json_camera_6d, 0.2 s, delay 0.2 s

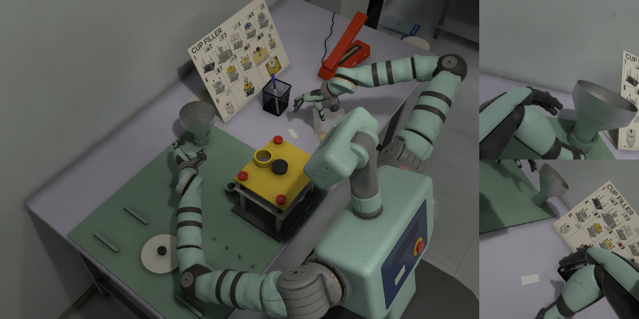R 235 -154 1579, 2 64 77, -88 -36 32, 81, tips 13 -10 103, 18 89 104, 3 90 105. L -152 -42 1516, 42 -39 82, 88 39 -27, 64, tips 13 -1 105, 20 -78 105, 6 -78 105. Base. Camera 1993, -1 -63 -78
{"right": {"position": [0.235, -0.154, 1.579], "rotation": [-0.475, 0.684, -0.553, -0.880, -0.356, 0.315], "gripper": 0.081, "thumb": [0.013, -0.010, 0.103], "index": [0.018, 0.089, 0.104], "middle": [0.003, 0.090, 0.105]}, "left": {"position": [-0.152, -0.042, 1.516], "rotation": [0.209, -0.834, -0.511, 0.881, 0.388, -0.272], "gripper": 0.064, "thumb": [0.013, -0.001, 0.105], "index": [0.020, -0.078, 0.105], "middle": [0.006, -0.078, 0.105]}, "base": [0.000, 0.000, 0.000]}

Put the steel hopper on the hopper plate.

{"right": {"position": [0.235, -0.154, 1.579], "rotation": [-0.475, 0.684, -0.553, -0.880, -0.356, 0.316], "gripper": 0.081, "thumb": [0.013, -0.010, 0.103], "index": [0.018, 0.089, 0.104], "middle": [0.003, 0.090, 0.105]}, "left": {"position": [-0.170, -0.048, 1.557], "rotation": [0.120, -0.834, -0.539, 0.916, 0.302, -0.263], "gripper": 0.064, "thumb": [0.013, 0.000, 0.104], "index": [0.020, -0.078, 0.105], "middle": [0.006, -0.078, 0.105]}, "base": [0.000, 0.000, 0.000]}
